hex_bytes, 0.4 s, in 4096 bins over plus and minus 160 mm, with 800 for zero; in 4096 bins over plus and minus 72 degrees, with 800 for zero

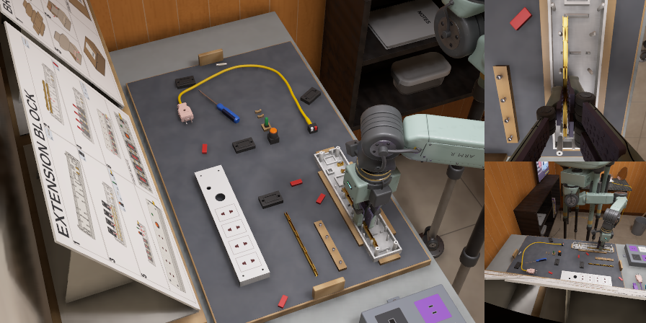R 206 1078 775, -1 100 4, 94 0 34, 4. Base. Camera 1124, -2 76 65, 100 2 0

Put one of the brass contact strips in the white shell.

80C81681A7F97F3800FFF800800800
